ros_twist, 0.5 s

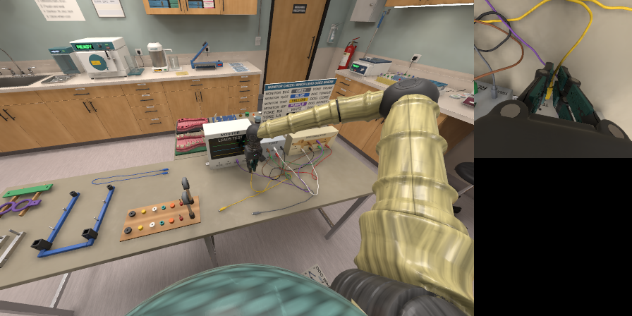R 711 -275 884, 5 0 -100, 0 100 0, 11. Base. Head -16 42. Camera 130 -24 1515, 72 -21 -67, -28 -96 0

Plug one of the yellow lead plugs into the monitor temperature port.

twist: {linear: {x: 0.037, y: -0.006, z: -0.038}, angular: {x: 0.00, y: 0.00, z: -0.04}}
gripper: {position: 0.000}
cmd_vel: {linear: {x: 0.000, y: 0.000}, angular: {z: 0.000}}
head: {pan: 0.00, tilt: 0.00}
